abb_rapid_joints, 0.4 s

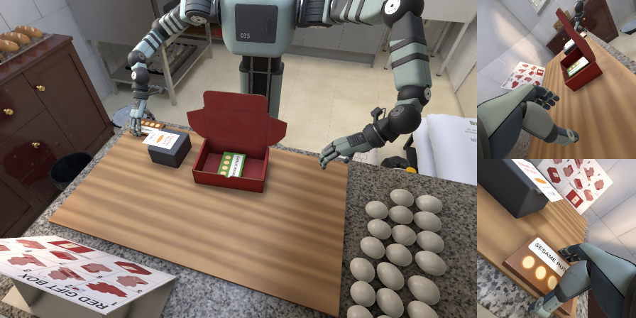R joints 134 132 35 116 44 24 -103, 325 -428 773, 2 11 -99, 99 -16 0, 81, tips 13 -15 101, 18 94 102, 4 95 102, -10 95 99. L joints 119 38 5 72 -35 -52 -75, 535 294 934, -4 -15 -99, -29 95 -14, 62, tips 12 -2 105, 18 -77 105, 3 -76 105, -10 -77 102. Torso joints 735. Base. Camera 1085 136 1514, -65 -15 -75, -19 98 -2
T_ROB_R: MoveAbsJ [133.7,132.2,35.0,116.3,43.6,24.2,-102.8], vmax, fine, tool0;
T_ROB_R: g_MoveTo 80.6;
T_ROB_R: Set_thumb [12.5,-14.8,100.7];
T_ROB_R: Set_index [17.5,94.0,102.0];
T_ROB_R: Set_middle [3.6,94.7,102.4];
T_ROB_R: Set_ring [-10.2,94.8,99.0];
T_ROB_L: MoveAbsJ [118.6,38.4,4.8,71.6,-35.5,-52.4,-74.7], vmax, fine, tool0;
T_ROB_L: g_MoveTo 62.4;
T_ROB_L: Set_thumb [12.4,-1.6,104.6];
T_ROB_L: Set_index [18.0,-76.7,105.5];
T_ROB_L: Set_middle [3.4,-76.5,105.4];
T_ROB_L: Set_ring [-10.5,-77.2,102.4];
Set_torso [735.1];
Set_base [0.0,0.0,0.0];

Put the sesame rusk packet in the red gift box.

T_ROB_R: g_MoveTo 72.7;
T_ROB_R: Set_thumb [12.5,-4.6,104.0];
T_ROB_R: Set_index [17.5,89.7,103.8];
T_ROB_R: Set_middle [3.7,79.8,104.8];
T_ROB_R: Set_ring [-10.2,80.6,102.5];
T_ROB_L: g_MoveTo 62.9;
T_ROB_L: Set_thumb [12.5,-1.8,104.6];
T_ROB_L: Set_index [18.0,-76.9,105.5];
T_ROB_L: Set_middle [3.4,-76.7,105.4];
T_ROB_L: Set_ring [-10.5,-77.4,102.4];
